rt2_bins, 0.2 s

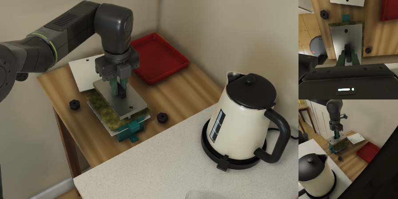R 445 -398 154, 0 0 -100, 30 -95 0, 18. Camera -223 -273 838, 65 -21 -73, -28 -96 3

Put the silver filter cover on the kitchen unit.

0 98 119 131 128 128 128 255
